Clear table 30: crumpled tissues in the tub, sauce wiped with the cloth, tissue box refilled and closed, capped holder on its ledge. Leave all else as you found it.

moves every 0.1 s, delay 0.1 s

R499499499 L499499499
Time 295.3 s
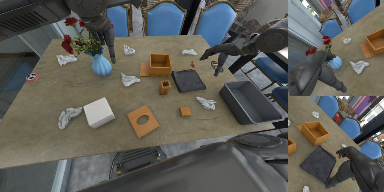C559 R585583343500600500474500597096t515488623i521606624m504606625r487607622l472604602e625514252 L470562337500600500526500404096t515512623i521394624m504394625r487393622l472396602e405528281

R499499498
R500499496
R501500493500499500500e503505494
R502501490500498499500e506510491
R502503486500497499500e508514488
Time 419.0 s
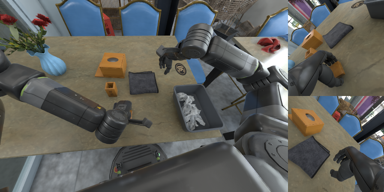C559 R529590343500600499473501596030t515524624i521569625m504569625r487569622l472571609e609564300 L484620292500600500497500400058t515490625i521417626m504418625r488417621l473417611e413542288

Lt500496500i500505500m500505500r500505500l499492498
Lt500496500i500505500m500505500r500505500
Lt500496500i500506500m500505500r500505500
Lt500501500i500506500m500500499r500505500
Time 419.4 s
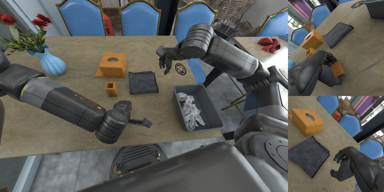C559 R529590343500600499473501596030t515524624i521569625m504569625r487569622l472571609e609564300 L484620292500600500497500400048t515486625i521423626m504423626r488424621l473412610e413542288

L499498499t500494499i500503499m500502499r500500501e498505499
Lt501478496i500509498m500505498r500501500e496507499
L499496499t502465491i499514496m500509498r500504499l500501500
L499494499t503463490i499518496m500510498r500506499
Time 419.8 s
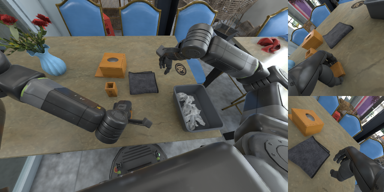C559 R529590343500600499473501596030t515524624i521569625m504569625r487569622l472571609e609564300 L484620292500600500497500400046t515486624i521425625m504425625r488425622l472410609e412544288

L499485500t502464490i499520495m500512497l500502500
L498477501l500502501
L495467505500499499500l500503501
L491461510499499498500m501511497
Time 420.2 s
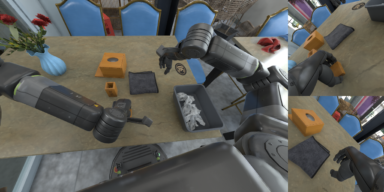C559 R529590343500600499473501596030t515524624i521569625m504569625r487569622l472571609e609564300 L484615292500600500497500400044t516484624i520425625m503425625r487426622l472412609e411541287

L485459519497498496500r501506499l501500500e470473476
L480461527496498495500e466477471
L475465534495497494500e463483468
L472470538495497494500
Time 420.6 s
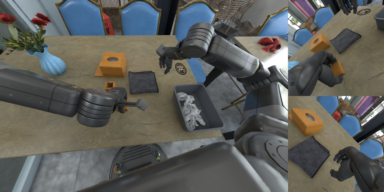C560 R530590343500600499473501596030t515524624i521569625m504569625r487569622l472571609e609564300 L479601299504600497499497400044t516484624i520425625m504426625r487426622l473413610e400531279

L470478540494496494500t500464489l500499500
L469486542494497494500
L470492542495497494500
L471497539496497495500e489507491
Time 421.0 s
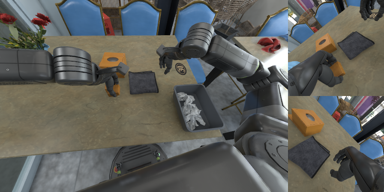C559 R530590343500600499473501596030t515524624i521569625m504569625r487569622l472571609e610564300 L469592314512599489503489401044t516484624i520425625m504425625r487426622l473412610e389530269

L477500530497497496500
L483501522498498497500
L491501511t499465490i501520496
L496500504
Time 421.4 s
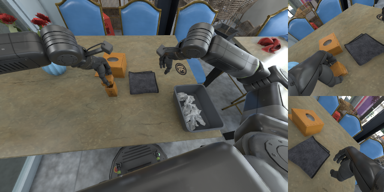C559 R530590343500600499473501596030t515524624i521569625m504569625r487569622l472571609e610564300 L461592327518597484505483402044t516484624i520425625m504425625r487426622l473412610e386533267

hold
hold
L500504500500501500500
L500508500500502501500
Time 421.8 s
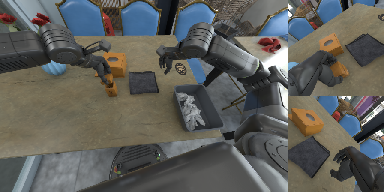C559 R530590343500600499473501596030t515524624i521569625m504569625r487569622l472571609e610564300 L460592328519597484505483402044t515484624i522425626m504425625r488426622l473412610e386533267

L501511501500503501500
L501510500
L500507500
L500504499500501500500
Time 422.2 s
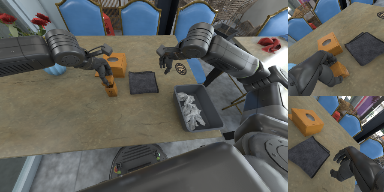C559 R530590343500600499473501596030t515524624i521569625m504569625r487569622l472571609e610564300 L460596329517597484503483402044t515484624i522425626m504425625r488426622l473412610e386535268

L500502499
L500503499
L499503499
L499502499
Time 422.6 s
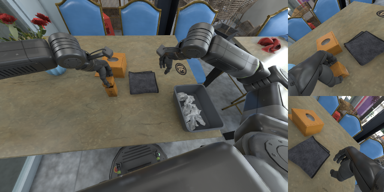C559 R530590343500600499473501596030t515524624i521569625m504569625r487569622l472571609e610564300 L460598329517597483502483402044t515484624i522425626m504425625r488426622l473412610e386536268

L498501500
L498500501
L497499502
L497499501
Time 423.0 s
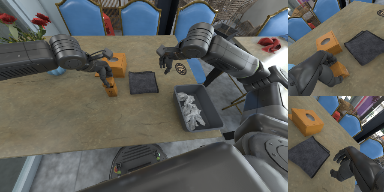C559 R530590343500600499473501596030t515524624i521569625m504569625r487569622l472571609e610564300 L460599329517597483502483402044t515484624i522425626m504425625r488426622l473412610e386537268

L496499501
L496499501501500501500
L499500500503500504500
L502501498506500507500
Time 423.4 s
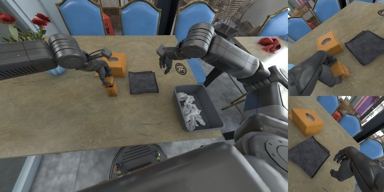C559 R530590343500600499473501596030t515524624i521569625m504569625r487569622l472571609e610564300 L458599330517597484502483401044t515484624i522425626m504425625r488426622l473412610e386537268

L504501496508500509500
L504501496508500509500
L503502496508500510500e509491507
L503502496508500509500
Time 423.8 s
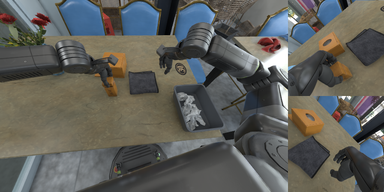C559 R530590343500600499473501596030t515524624i521569625m504569625r487569622l472571609e610564300 L459599330507599492503492400044t515484624i522425626m504425625r488426622l473412610e388536270

L502501497505500506500
hold
hold
L499501499
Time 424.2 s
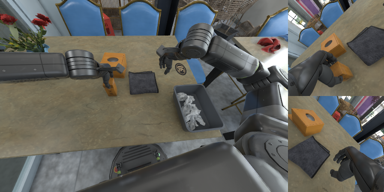C559 R530590343500600499473501596030t515524624i521569625m504569625r487569622l472571609e609564300 L460601329498600499504499400044t515484624i522425626m504425625r488426622l473412610e390534272

L499502498
L499504498
L500504499
L500505499i499519495r500507498
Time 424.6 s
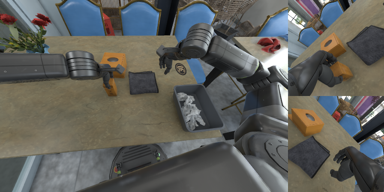C559 R530590343500600499473501596030t515524624i521569625m504569625r487569622l472571609e610564300 L459601329498600499504499400044t515484624i522425626m504425625r488426622l473412610e390535272

L499506499500500500500
L499507499
L499506498
L499501498
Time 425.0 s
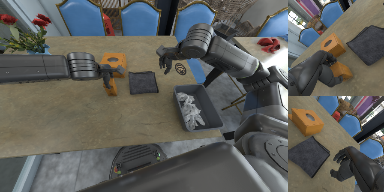C559 R529590343500600499473501596030t515524624i521569625m504569625r487569622l472571609e609564300 L459602330498600500503500400044t515485624i521426625m504426625r487426621l473412610e390535272

L499498498
L499497498
hold
hold
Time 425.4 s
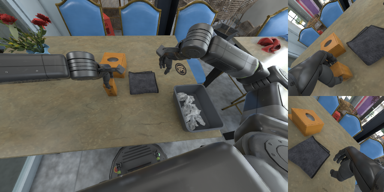C559 R530590343500600499473501596030t515524624i521569625m504569625r487569622l472571609e609564300 L459602329498600499504499400044t515485624i521426625m504426625r487426621l473412610e390535272

hold
hold
L499493500
L497488501
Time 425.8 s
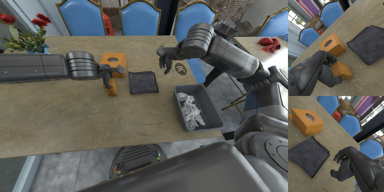C559 R530590343500600499473501596030t515524624i521569625m504569625r487569622l472571609e610564300 L459601329498600499504499400044t515485624i521426625m504426625r487426621l473412610e390535272

L489484507500501500500
L479484514500502500500
L466485524501504500500e487497485
L456488530501505500500e485499483
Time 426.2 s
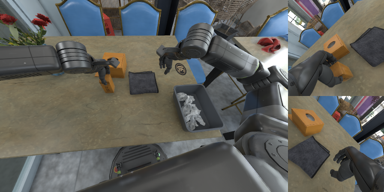C559 R530590343500600499473501596030t515524624i521569625m504569625r487569622l472571609e609564300 L454596333498600499502499400044t515485624i521426625m504426625r487426621l473412610e388533269

L450492535500505500500
L449496536500505500500
L455501539501505500500
L463503542501504500500
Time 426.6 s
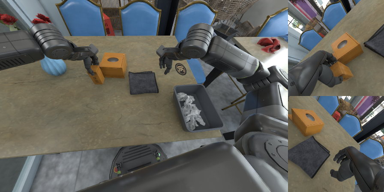C559 R530590343500600499473501596030t515524624i521569625m504569625r487569622l472571609e610564300 L437594347498600499495499400044t515485624i521426625m504426625r487426621l473412610e384534264

L478503544501503500500e515508520
L491502544
L501501542
L506500539
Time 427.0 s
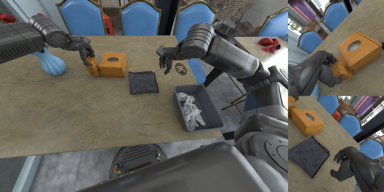C559 R530590343500600499473501596030t515524624i521569625m504569625r487569622l472571609e610564299 L429596364499600500491500400044t515485624i521426625m504426625r487426621l473412610e388538269

L507499534
L507499528
L504499516
L502499506
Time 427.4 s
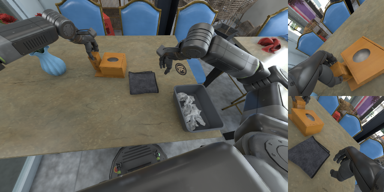C559 R530590343500600499473501596030t515524624i521569625m504569625r487569622l472571609e610564299 L432596376498600500492500400044t515485624i521426625m504426625r487426621l473412610e398541279

hold
hold
hold
L502502498500501501500
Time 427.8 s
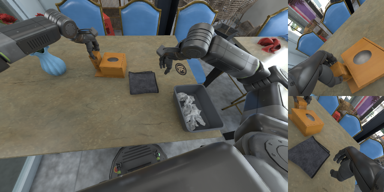C559 R530590343500600499473501596030t515524624i521569625m504569625r487569622l472571609e610564299 L432596377498600500492500400044t515485624i521426625m504426625r487426621l473412610e400542280

L504506498499501501500
L504509498
L502509498
L500505498500501500500
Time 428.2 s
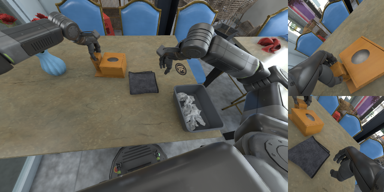C559 R530590343500600499473501596030t515524624i521569625m504569625r487569622l472571609e610564299 L433599377497600499491499400044t515485624i521426625m504426625r487426621l473412610e400543281

hold
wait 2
Lt500481497i499509499m500506499r500503499
Lt500499500i500501500m500501500r500501500
Lt500501500i500499500m500499500r500499500
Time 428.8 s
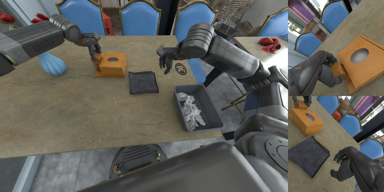C559 R530590343500600499473501596030t515524624i521569625m504569625r487569622l472571609e610564299 L433600377497600499490499401045t515485624i521425626m504426625r487426621l473412610e400544281

Lt500501500i500498500m500498500r500498500l500498499
Lt500501500i500498500m500497500r500497500l500497499
Lt500502500i500497500m500497500r500497500l500496499
Lt500506500i500492500m500492500r500492500l500494498
L500497499t500508500i500489500m500490500r500488500l499489496
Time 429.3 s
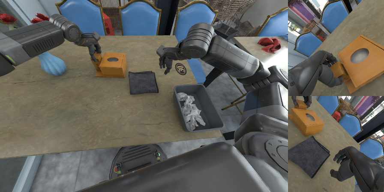C559 R530590343500600499473501596030t515524624i521569625m504569625r487569622l472571609e610564299 L433600377497600499490499401051t515488625i521423626m504423625r487423621l473411609e400544281

L499487498t500505500e501491500
L499476495500499500500l499495498
L495468484500497500500i500499500l500499499
L492469470500495499500l500501500
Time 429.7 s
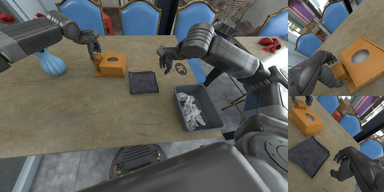C560 R530590342500600499473501596030t515524624i521569625m504569625r487569622l472571609e610564299 L433596376497600499490499400067t515495625i521412626m504413625r487412621l472402606e400540280

L486478456501493499500l500502501
L484491446500492499500t500499500l500502501e464485463
L483499442500491499500l500503502
L484500442500491499500l500504502
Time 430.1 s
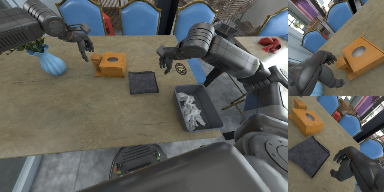C560 R530590342500600499473501596030t515524624i521569625m504569625r487569622l472571609e610564299 L429588362498600500498500400067t515495624i521412626m504413625r487411621l472404606e389534270

L484500442500491499500l500504502
L484501441499491499500l500504501
L484501441499491500500e475499456
L484501441499491500500e479501456
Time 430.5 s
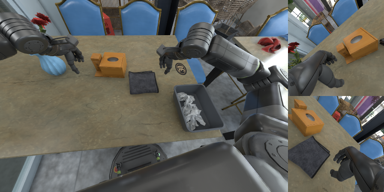C560 R530590343500600499473501596030t515524624i521569625m504569625r487569622l472571609e610564300 L423588341500600500510500401067t515494624i521412626m504413625r487411621l472410609e376532253

L485500445499491499500e482502456
L486501449499492499500
L489501458500493500500
L492501469500495500500
